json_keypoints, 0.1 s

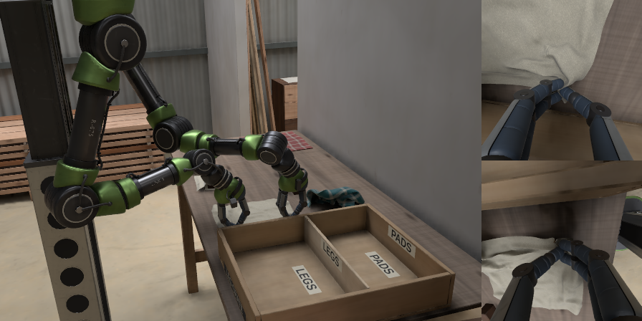R 358 -151 47, 11 0 -99, -99 0 -11, 0, tips 0 -5 145, 12 5 147, -12 3 146. L 534 -147 47, -6 0 -100, 100 4 -6, 0, tips 0 6 146, 12 -5 147, -12 -6 147. Base. Camera 96 -1283 685, 23 91 -35, 96 -26 -4
{"right": {"points": [344.3, -151.5, 166.1, 367.7, -151.3, 48.0, 347.9, -151.2, 45.7], "thumb": [0.0, -4.9, 145.5], "index": [11.5, 4.8, 147.0], "middle": [-11.5, 3.3, 146.1]}, "left": {"points": [541.2, -147.0, 166.8, 544.1, -146.5, 46.5, 524.1, -147.2, 47.6], "thumb": [0.0, 5.8, 146.2], "index": [11.5, -5.5, 147.3], "middle": [-11.5, -6.0, 147.5]}, "base": [0.0, 0.0, 0.000]}

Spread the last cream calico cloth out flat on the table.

{"right": {"points": [347.7, -156.3, 153.7, 367.9, -156.3, 35.0, 347.9, -156.2, 33.3], "thumb": [0.0, 1.7, 142.0], "index": [11.5, -1.5, 144.3], "middle": [-11.5, -0.1, 144.2]}, "left": {"points": [538.9, -152.5, 154.1, 543.8, -152.7, 33.8, 523.9, -153.2, 34.6], "thumb": [0.0, -2.8, 142.4], "index": [11.5, 0.9, 144.7], "middle": [-11.5, 0.7, 144.7]}}
